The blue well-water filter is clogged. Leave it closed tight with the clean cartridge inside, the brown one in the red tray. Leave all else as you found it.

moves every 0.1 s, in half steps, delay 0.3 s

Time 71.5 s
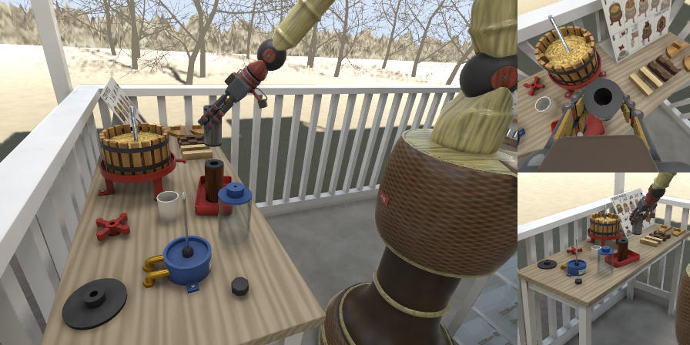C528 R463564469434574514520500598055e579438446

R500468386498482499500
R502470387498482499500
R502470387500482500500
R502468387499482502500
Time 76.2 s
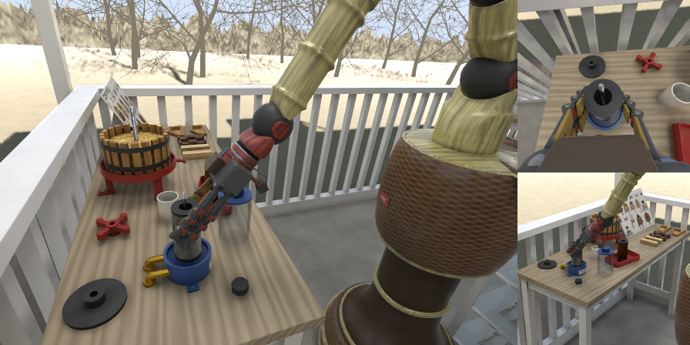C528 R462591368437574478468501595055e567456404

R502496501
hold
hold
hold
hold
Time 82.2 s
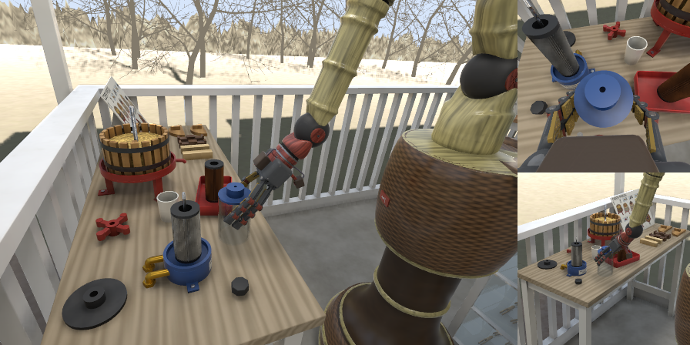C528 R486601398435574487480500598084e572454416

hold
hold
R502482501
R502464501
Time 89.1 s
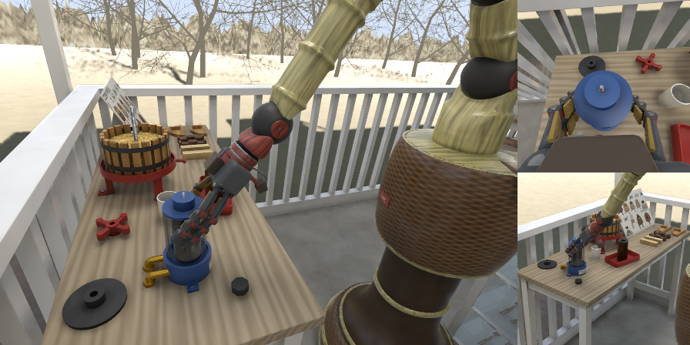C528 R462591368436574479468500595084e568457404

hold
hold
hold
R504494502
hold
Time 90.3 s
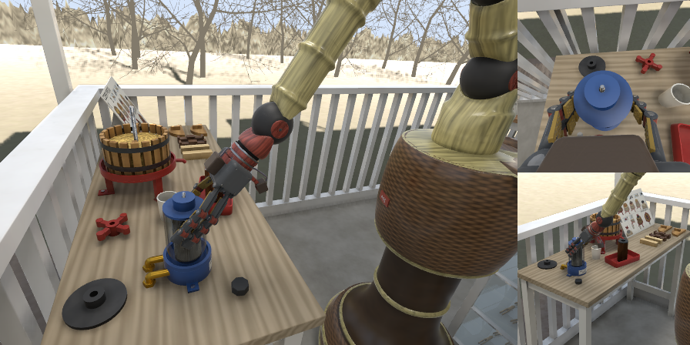C528 R462591368437574479468500595084e568457404

R504496502
hold
hold
R505496504500500500513
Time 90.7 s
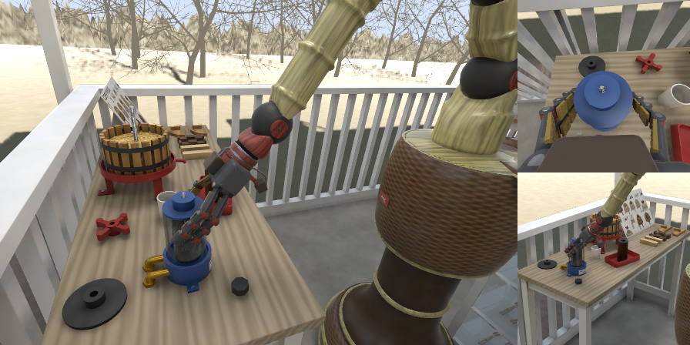C528 R461591368437574479468500595099e568457404

R512490507
R522478510
R537458514
R549442517500498500500
R550440515508490497500
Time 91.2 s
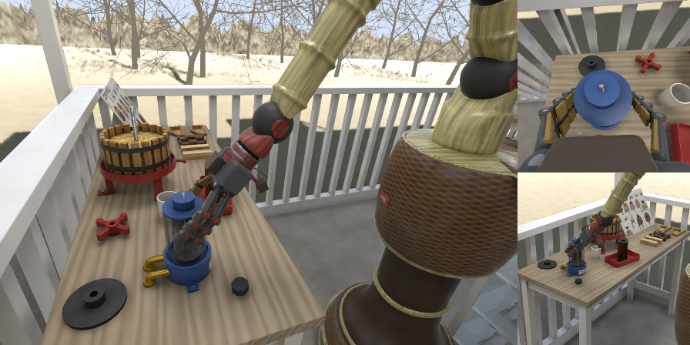C528 R462590369437574479468500595099e568456404

R543450512517482492500
R536462503522476490500
R533470495525474489460
R533474489525472489460
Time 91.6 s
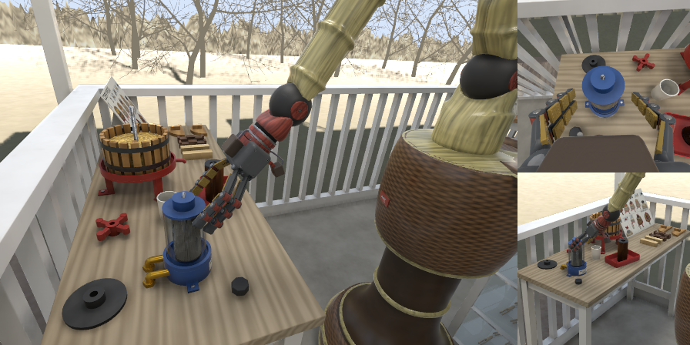C528 R471581372437575478465498594112e576446407

R534478482522470490460
R533482475520468489500
R531488470518468488460
R527492468517468490463
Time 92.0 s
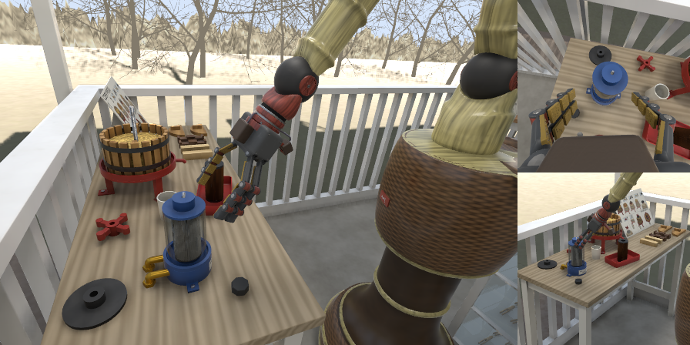C528 R478575371447582481448486585112e582440408

R527496468517468490500
R524502471517468490500
R520504474517466490500
R519510478516466489500
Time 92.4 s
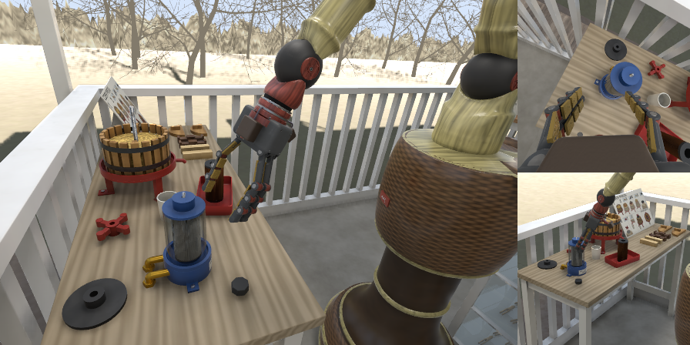C528 R484572365457588482430479568084e583437405

R518516479516468489500
R514520482514468489500
R514526484514468489500
R514532489514466489500
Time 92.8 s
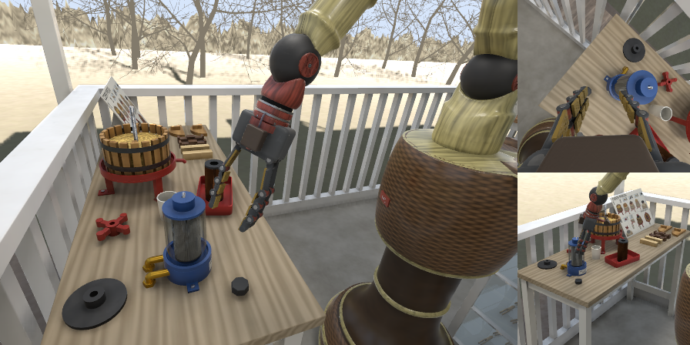C528 R489574359467593485414477546064e582439402

R513538490514466489500
R510544491513468486500
R510552493513468486500
R508558497510466487500
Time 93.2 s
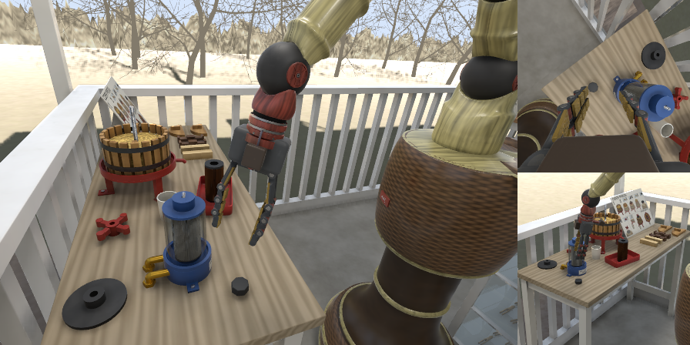C528 R491580355479597489404481522064e577443397

R504558500510466487500
R503550503507470488500
R504540502507476490500
R505526502503484493500
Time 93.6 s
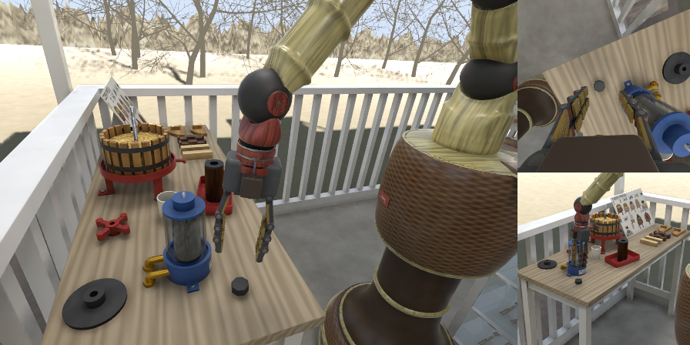C528 R493592353490599495401490497064e570453392

R504514502502488495500
R501504503
R501500503
hold
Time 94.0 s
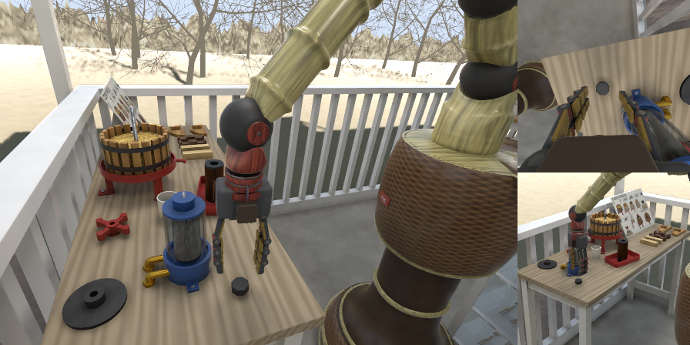C528 R493602353499600499402499479064e564462389

hold
R503510503
R503528503500500500487
R502542505
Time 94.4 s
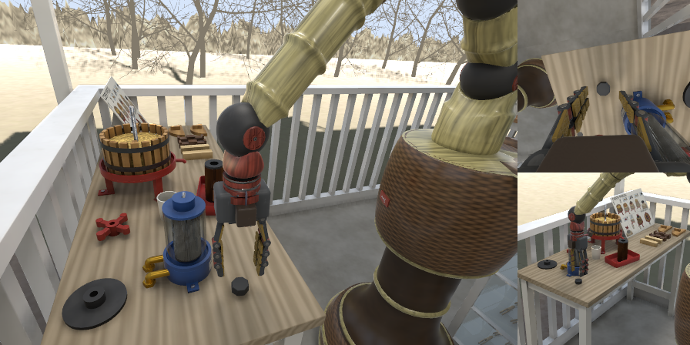C528 R493603354500600500403500476064e563463389

R500544504499500502500
R503538503
R504528502
R504512502
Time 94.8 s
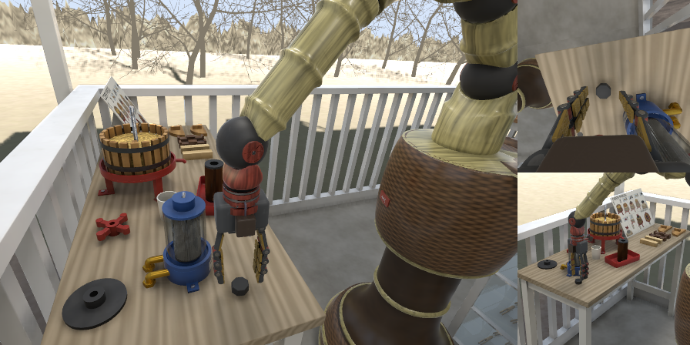C528 R493609354501600500403501476064e561467388

R503502503
hold
R501496503500500500475
R502496501
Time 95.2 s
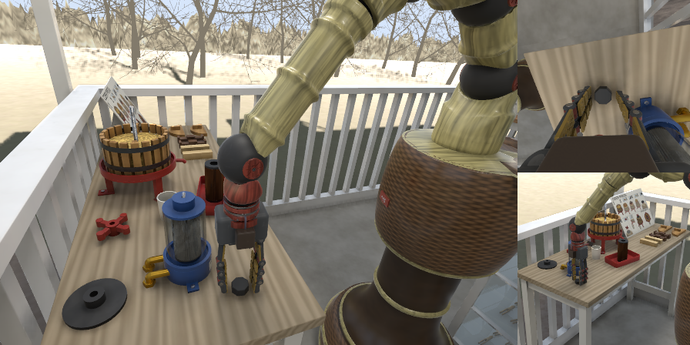C528 R493615354500600500403500476051e560471388

hold
hold
hold
hold
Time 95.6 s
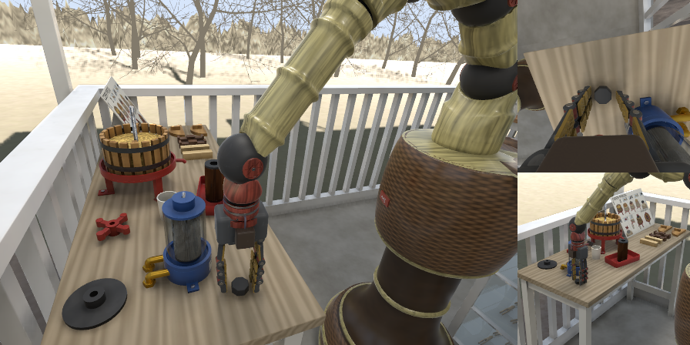C528 R493615354500600500403500476050e560471388

hold
hold
hold
hold
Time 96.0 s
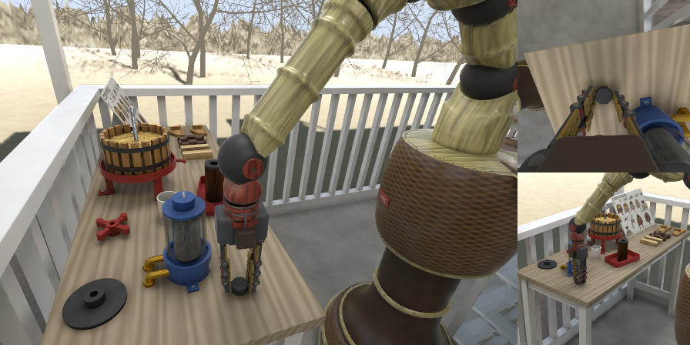C528 R493615354500600500403500476036e560471388

hold
hold
R502486501500496500500
R502474501500490500500
R502456501500480500500
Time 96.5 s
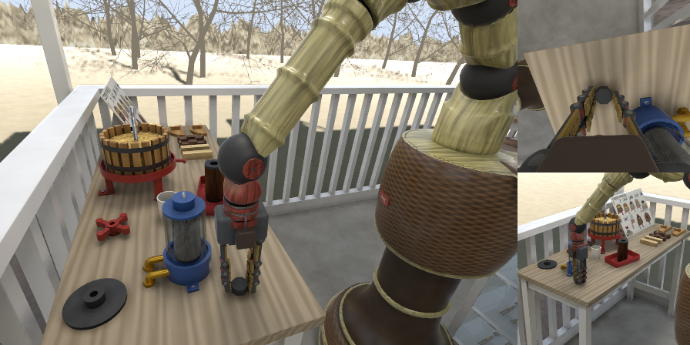C528 R493615354500600500403500476035e560471388

R503442503500472500500
R501430503500468500500
R499424502500464500500
R499418502500462500500
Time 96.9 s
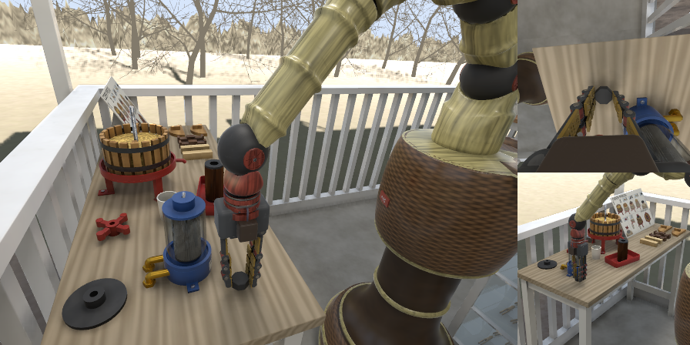C528 R493609354500600500406500466035e561468388

R497414501498462499500
R494414504498462499500
R492420509501462498500
R484426511501462498500
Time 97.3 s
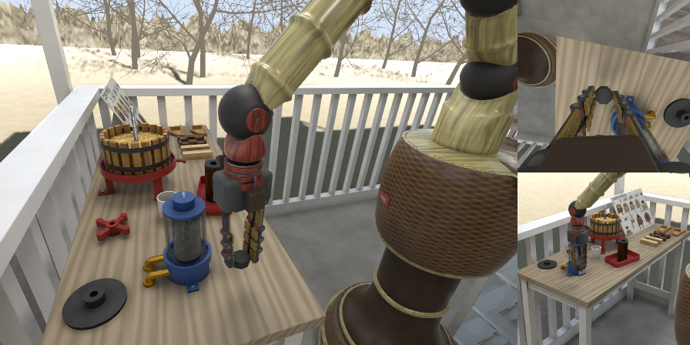C528 R492594354499600500418499443035e565459390

R477430512500462500500
R473438517500462500500
R468440519500462500500
R460446522500462500500
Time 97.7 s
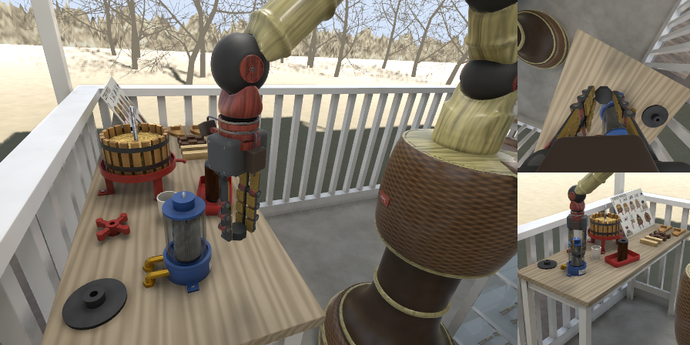C528 R490578356500600500437500422035e569451394

R454454526500464500500
R440456532498464499500
R428458538498464499500
R428466538500464500500
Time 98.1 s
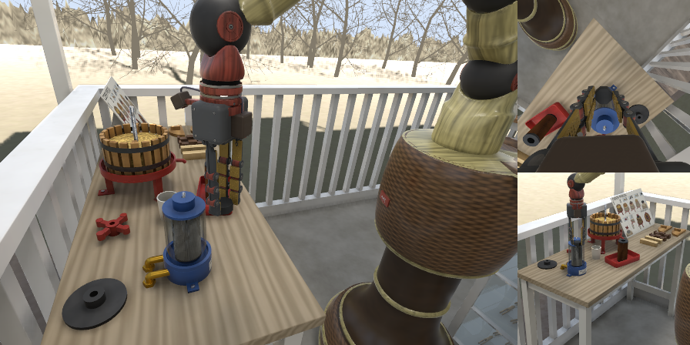C528 R482567359500600500461500408035e568448396

R442482531499464502500
R464496521499466502500
R482506512499472502500
R493508506499480502500
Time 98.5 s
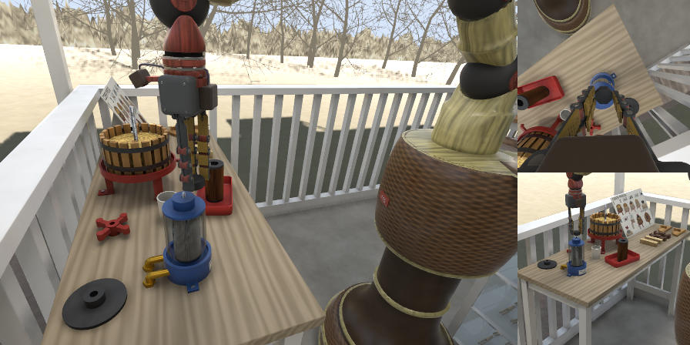C528 R468560367501600500486500401035e561453400

R498506504499486502500
hold
R503498503
hold
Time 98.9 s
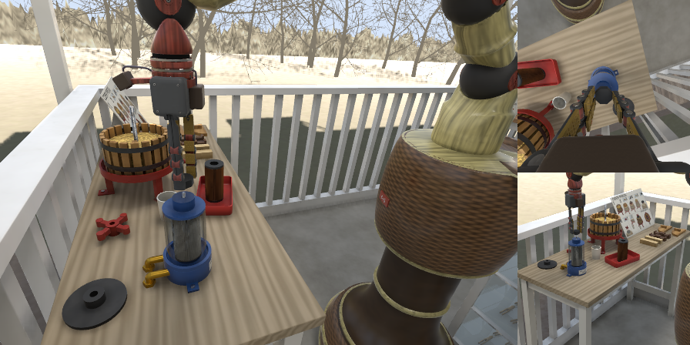C528 R463562369501600500504500400035e558457401

hold
R503498503
R503502503
R501504503
R501506503502500501500
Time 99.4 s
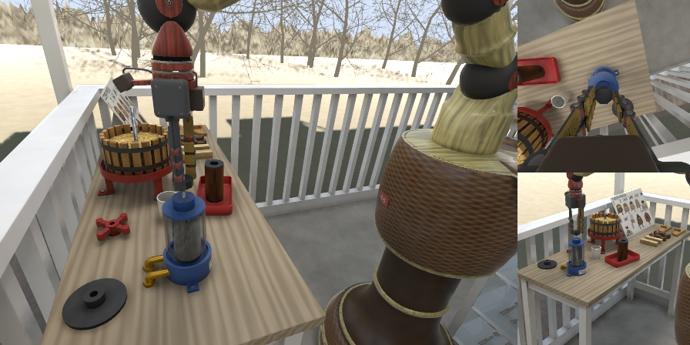C528 R463562369500600500506500400035e558457401

R501506503
R503506503
R503504503
R503504503
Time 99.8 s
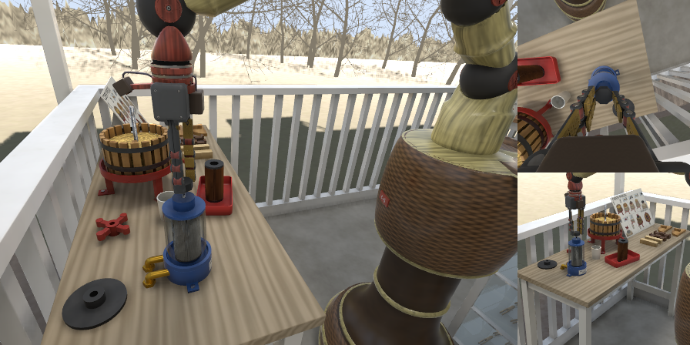C528 R463564369500600500506500400035e557458401

R504506502
R504508502
R503504503
hold
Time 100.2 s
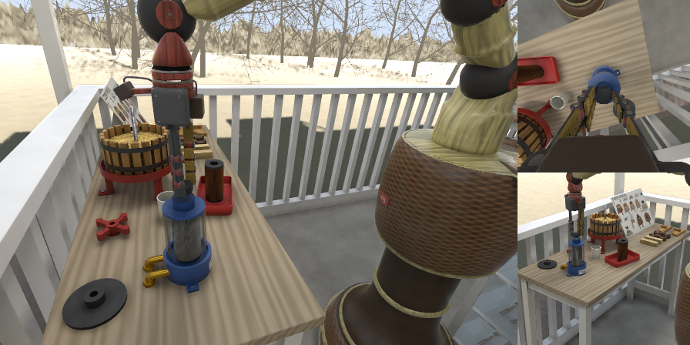C528 R463566369500600500506500400035e557459401

hold
R503502503500546500500
R503502503500592500500
R503502503500614500500
